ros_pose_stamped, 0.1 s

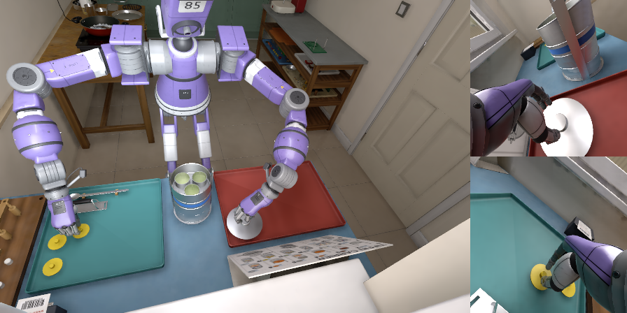R 502 -420 36, 0 0 -100, 99 15 0, 6, tips 15 33 124, 16 63 125, 6 43 75, -10 40 67. L 572 174 72, 0 0 -100, -31 95 0, 52, tips 15 -14 124, 24 -81 125, 6 -80 125, -10 -40 67. Base. Camera 990 -51 879, -65 22 -73, 22 97 10
right_pose: {position: {x: 0.5020, y: -0.4203, z: 0.0364}, orientation: {x: -0.653, y: -0.758, z: 0.002, w: 0.001}}
right_gripper: {position: 0.0059}
right_thumb: {thumb_x: 0.0152, thumb_y: 0.0326, thumb_z: 0.1241}
right_index: {index_x: 0.0156, index_y: 0.0635, index_z: 0.1252}
right_middle: {middle_x: 0.0063, middle_y: 0.0434, middle_z: 0.0747}
right_ring: {ring_x: -0.0100, ring_y: 0.0402, ring_z: 0.0666}
left_pose: {position: {x: 0.5718, y: 0.1743, z: 0.0716}, orientation: {x: 0.158, y: -0.987, z: -0.001, w: 0.000}}
left_gripper: {position: 0.0517}
left_thumb: {thumb_x: 0.0148, thumb_y: -0.0137, thumb_z: 0.1241}
left_index: {index_x: 0.0236, index_y: -0.0806, index_z: 0.1250}
left_middle: {middle_x: 0.0065, middle_y: -0.0801, middle_z: 0.1250}
left_ring: {ring_x: -0.0099, ring_y: -0.0403, ring_z: 0.0665}
base: {forward: 0.0000, left: 0.0000, turn_left: 0.000}

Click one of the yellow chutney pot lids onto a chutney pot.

right_pose: {position: {x: 0.5020, y: -0.4194, z: 0.0271}, orientation: {x: -0.656, y: -0.755, z: -0.001, w: -0.002}}
right_gripper: {position: 0.0013}
right_thumb: {thumb_x: 0.0152, thumb_y: 0.0359, thumb_z: 0.1241}
right_index: {index_x: 0.0156, index_y: 0.0596, index_z: 0.1252}
right_middle: {middle_x: 0.0062, middle_y: 0.0438, middle_z: 0.0746}
right_ring: {ring_x: -0.0099, ring_y: 0.0394, ring_z: 0.0660}
left_pose: {position: {x: 0.5716, y: 0.1745, z: 0.0715}, orientation: {x: 0.157, y: -0.988, z: -0.002, w: 0.001}}
left_gripper: {position: 0.0518}
left_thumb: {thumb_x: 0.0150, thumb_y: -0.0134, thumb_z: 0.1241}
left_index: {index_x: 0.0243, index_y: -0.0801, index_z: 0.1252}
left_middle: {middle_x: 0.0065, middle_y: -0.0803, middle_z: 0.1251}
left_ring: {ring_x: -0.0099, ring_y: -0.0403, ring_z: 0.0666}
